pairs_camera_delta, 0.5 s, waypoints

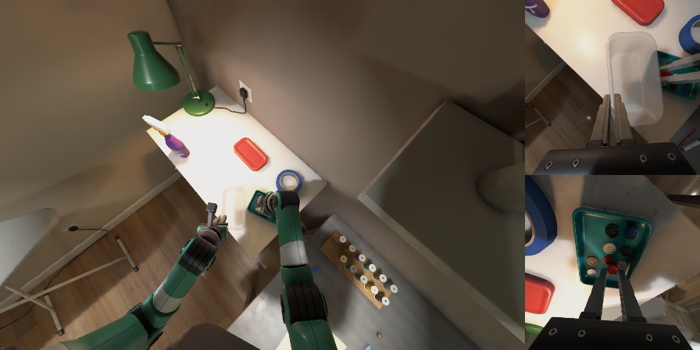R -12 127 713, -32 22 92, -35 88 -33, 20. L -146 155 628, -2 -8 100, 100 -1 2, 6. Base. Camera 737, 0 -36 -93

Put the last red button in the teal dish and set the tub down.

R: position x=+0 y=-5 z=-13 grip=+15 | L: position x=-3 y=-13 z=+5 rotation rx=+0.0 ry=-1.0 rz=-3.9 grip=-6 | base forward=+0 left=+0 turn_left=+0.0
